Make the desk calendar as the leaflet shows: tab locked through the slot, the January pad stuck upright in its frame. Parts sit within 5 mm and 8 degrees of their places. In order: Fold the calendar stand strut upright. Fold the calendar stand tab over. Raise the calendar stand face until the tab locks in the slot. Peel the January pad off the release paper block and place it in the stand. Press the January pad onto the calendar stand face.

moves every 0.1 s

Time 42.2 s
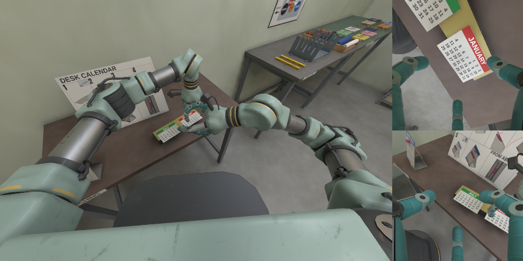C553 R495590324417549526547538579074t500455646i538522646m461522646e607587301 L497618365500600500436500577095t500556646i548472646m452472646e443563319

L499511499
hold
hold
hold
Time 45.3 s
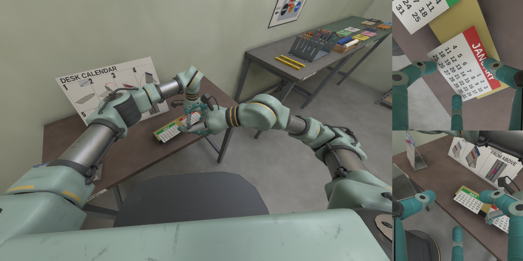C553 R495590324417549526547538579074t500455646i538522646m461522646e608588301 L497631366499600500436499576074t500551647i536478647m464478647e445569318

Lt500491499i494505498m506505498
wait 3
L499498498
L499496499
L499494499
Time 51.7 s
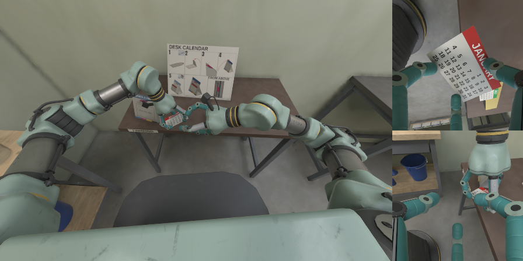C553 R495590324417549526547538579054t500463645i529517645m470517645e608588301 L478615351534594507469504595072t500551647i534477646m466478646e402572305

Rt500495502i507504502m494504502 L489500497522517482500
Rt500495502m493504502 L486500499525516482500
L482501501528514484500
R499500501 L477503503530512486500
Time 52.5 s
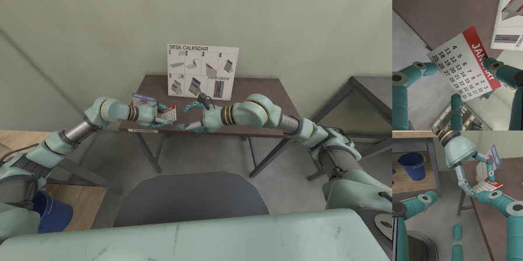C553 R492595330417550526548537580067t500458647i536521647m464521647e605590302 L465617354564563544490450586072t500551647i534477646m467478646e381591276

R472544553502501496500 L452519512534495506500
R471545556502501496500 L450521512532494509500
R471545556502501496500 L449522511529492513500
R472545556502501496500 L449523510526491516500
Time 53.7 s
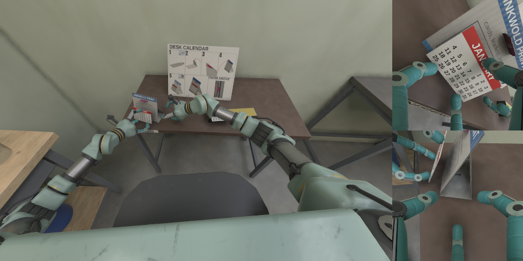C553 R463630375423556530552529580067t500458647i536521647m464521647e565596314 L427635369531535588512406533072t500551647i534477646m467478646e385612251

hold
hold
hold
hold
hold
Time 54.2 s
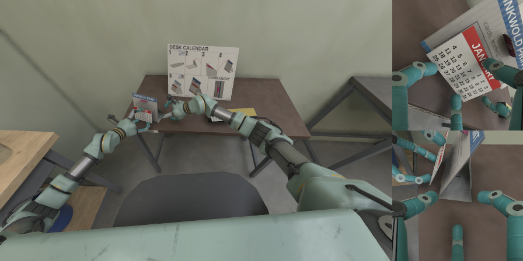C553 R462630375423556530552529580067t500458647i536521647m464521647e564596315 L427635370531535588512406533072t500551647i534477646m467478646e385612251

hold
R502498498 L503497499
hold
hold
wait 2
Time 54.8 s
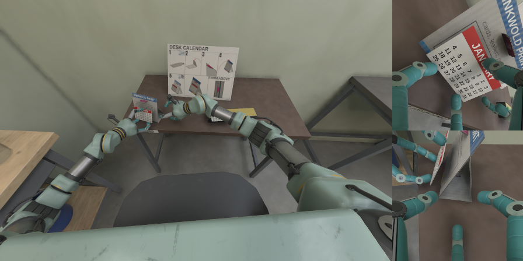C553 R462630375423556530552529580067t500458647i536521647m464521647e564596315 L428635370530535588512406533072t500551647i534477646m467478646e386613251

R499498499 L503499504500501500500
R495499499500501499500 L505499509
R487499502 L506499513
R479500505 L506499512
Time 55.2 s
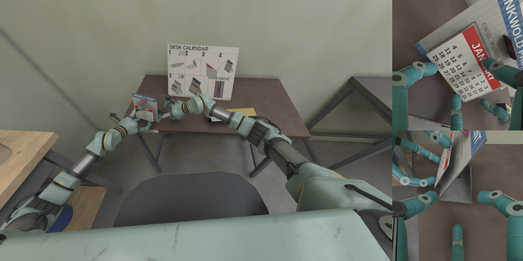C553 R460630376423556531553529580067t500458647i536521647m464521647e562596315 L429635373531535588512406533072t500551647i534477646m467478646e386612254

R471501509 L505499509
R466501511 L503499506
R464502512
R466501511 L502498501
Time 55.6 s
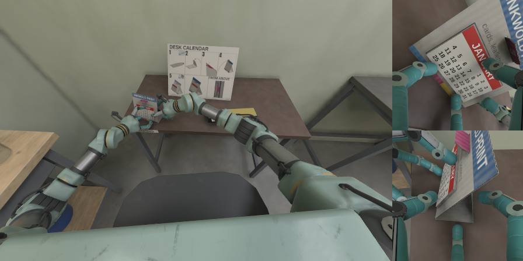C553 R449631379423557530553529580067t500458647i536521647m464521647e550594316 L430635375531535588512406533072t500551647i534477646m467478646e388613256

R473500509
R481500505
R490499502
R496498500
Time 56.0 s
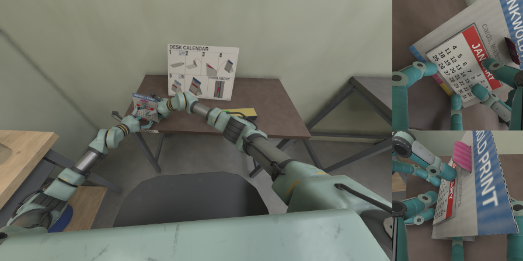C553 R442632382423557530553529580067t500458647i536521647m464521647e540592316 L430635375531535588512406533072t500551647i534477646m467478646e388613257

hold
L501498499
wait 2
Rt500509500i492496500m507496500
R501498498t500513500i489494500m511494500
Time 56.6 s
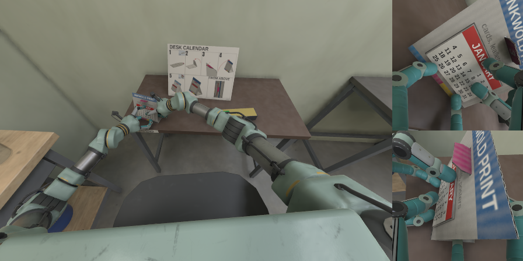C553 R442632382423557531553529580060t500462647i533519647m467519647e539591316 L430635375531535588512406533072t500551647i534477646m467478646e388613257

Ri489494500
Rt500504499i494497499m505497499
Rt500505497i491495496m507496497
R501499498t500509496i488492494m510494495
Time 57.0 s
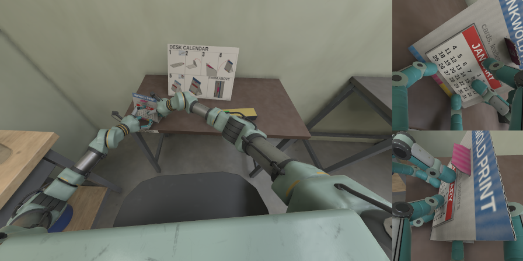C553 R442632382423556531553529580044t500469646i527517647m476514645e539591316 L430635375531535588512406533072t500551647i534477646m467477646e388613257

Ri488492495m509495496
R501499498t500510498i488491496m507496498
R501499498t500509498
Ri489490496
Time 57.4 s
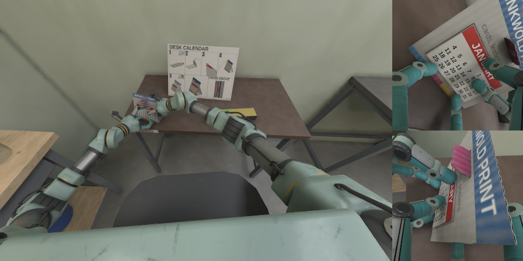C553 R441632382423556531553529580036t500471646i526517646m485509642e539591316 L430635376531535588512406533072t500551647i534477646m466477646e388613257

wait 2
Rt500515494i481485491m507496496 Lt500492499i497505499m502504499
Rt500522491i473480485m515491491 Lt500495500i502502500m497501500
R501500498t500522490i472480484 Lt500499500i508499501m491498501
R501500498500500500500t500524490i471478483m511494494 Lt500501500i510498501m490497501
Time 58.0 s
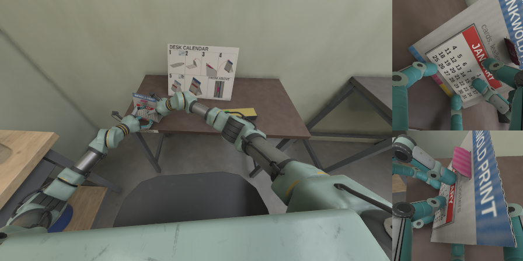C553 R441631382423556531553529580025t500473646i524518646m496502636e538591316 L430635376531535588512406533074t500550647i535476646m465477646e388613257

Ri473476483m504498498 Li511498500m489497501
Rt500522491m501499501 Lm492497500
Li502499500m496499500
L502498499m498499500
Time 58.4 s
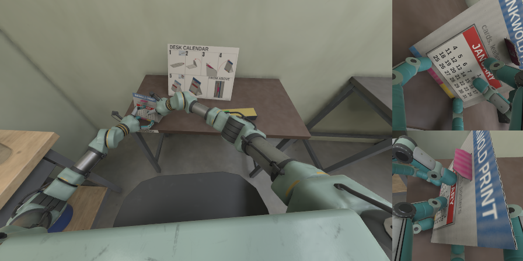C553 R441631382423556531553528580021t500474645i523519646m500500634e538591316 L430635376531535588512406533087t500551647i545475647m455474647e388612257

Ri474474483 Li499500500
L501498498
Lm501500500
Ri475473483m501500499 L500498498
L500498497
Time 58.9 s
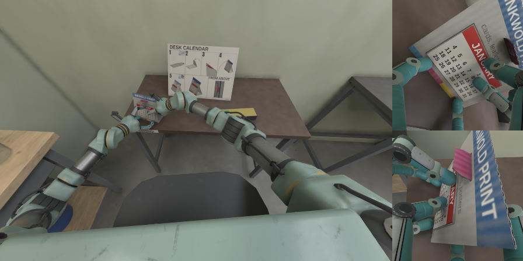C553 R441631382423556531552528580021t500474646i523519646m500500635e538591316 L430635375531535588512406533087t500551647i544475647m455474647e388613257

L500497496
L498495492
L496493487
Ri476472483 L494491480
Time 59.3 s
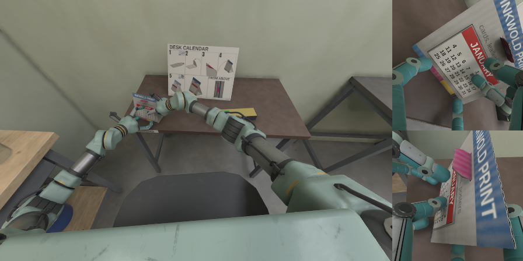C553 R441631382423556531552529580022t500474646i523519646m500500634e538591316 L428634373531535588512406533087t500551647i544475647m455474647e387612255

L492489474
L492487471
L491487471
L494489477
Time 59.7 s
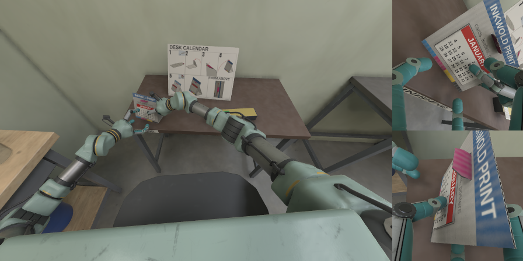C553 R441631382423556531553529580022t500474646i523519646m500500634e538591316 L425630364531535588512406533087t500551647i544475647m455474647e382611247

L496493486
Rt500523490i476472483
hold
hold
R503501498t500517493i478480488 L499496493
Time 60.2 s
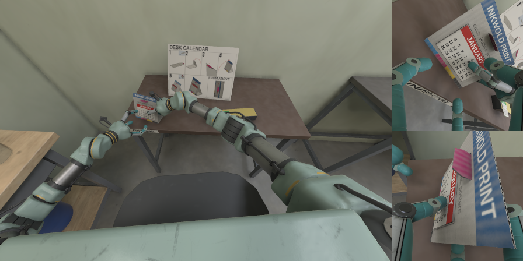C553 R441631382423556531553529580022t500474646i523519646m500500634e538591316 L425629362531535588512406533087t500551647i544475647m455474647e381609244

Rt500506498i493492497 L497494487e498501489
Rt500499500i501500500m499500500 L495492482e497500485
R504501498t500498500i502501500m498501500 L496492481
Rt500497500i502501500m497502501 L495491481
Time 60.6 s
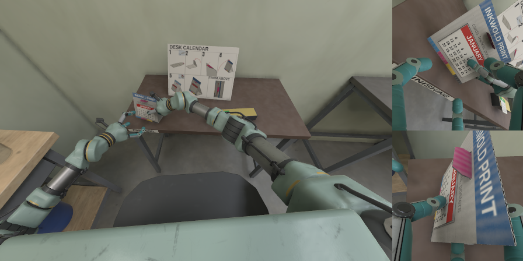C553 R441631382423556531553529580025t500472646i526520646m500500634e539591316 L423627357531535588512406533087t500551647i544475647m455474647e380609239

R504499498t500497500i502502500m496503501 L496492482
R505498497t500487500i511504500m477514509 L497493487
R508497497t500485500i512503500m472516510
R515496494t500491500i508501500m473515509
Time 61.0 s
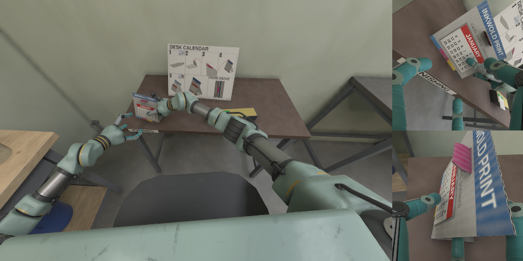C553 R442632382423556531553529580042t500464646i531522647m489507639e541592316 L422626353531535588512406533087t500551647i544475647m455474647e378608235

R523495491t500498500i502498500m483510504 L501498499
R533494487m490505502
R540493485m495503501
R545493483m497502501e550510495
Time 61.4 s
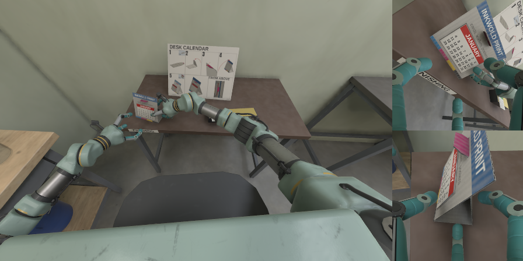C553 R452630379423556531553528580066t500458646i536521647m466520646e553594317 L422626352531535588512406533087t500551647i544475647m455474647e378608235

R547493482
R548492482
R546493482
R533494487
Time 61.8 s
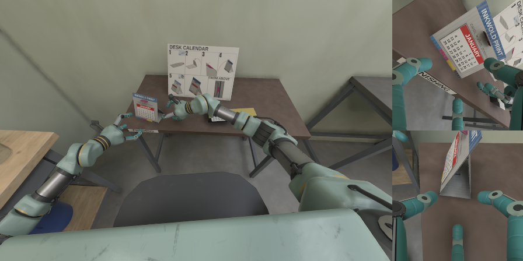C553 R467628373423556531553528580067t500458646i536521647m465521647e569596314 L422626352531535588512406533087t500551647i544475647m455474647e377608235

R518496492
hold
hold
R501499499
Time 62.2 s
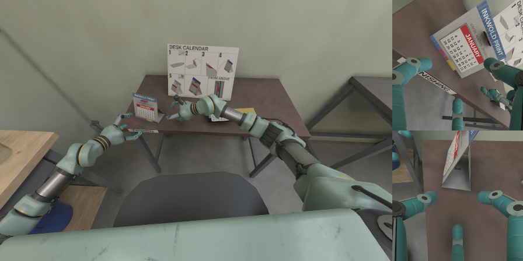C553 R471628372423556531553529580067t500458646i536521647m465521647e574596313 L421626353531535588512406533087t500551647i544475647m455474647e377608235

hold
hold
hold
hold
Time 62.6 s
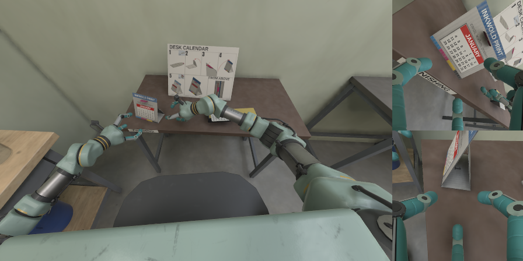C553 R471628372423556531553529580067t500458646i536521647m465521647e574596313 L421626353531535588512406533087t500551647i544475647m455474647e377608235

hold
hold
hold
hold
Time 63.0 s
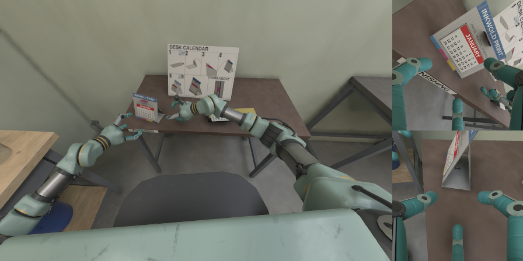C553 R471628372423556531553529580067t500458646i536521647m465521647e574596313 L422626353531535588512406533087t500551647i544475647m455474647e377608235

hold
hold
hold
hold
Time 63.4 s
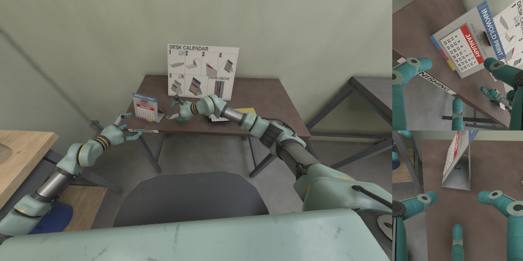C553 R471628372423556531553529580067t500458646i536521647m465521647e574596313 L421626353531535588512406533087t500551647i544475647m455474647e377608235

done
